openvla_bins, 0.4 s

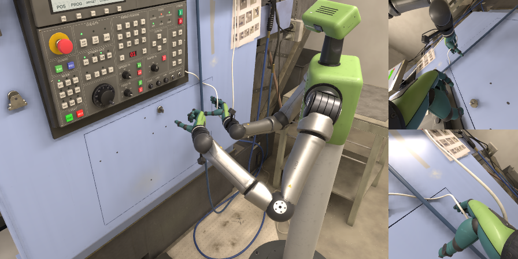R 67 -116 1558, -88 -24 41, 45 -67 59, 96, tips 15 -12 123, 21 106 124, 4 106 125, -12 107 122, -28 102 104. L -42 -44 1311, -75 -34 57, -66 39 -64, 39, tips 15 -9 124, 15 -84 125, 7 -43 74, -10 -41 66, -22 -40 59. Camera 1069, -1 -86 -51

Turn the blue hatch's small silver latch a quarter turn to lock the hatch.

128 131 132 127 129 127 255 128 128 128 128 128 128 128 128 128 128 128 128 128 128 128 128 128 128 128 128 128 104 128 128 128 128 128 128 128 128 128 128 128 128 128 128 128
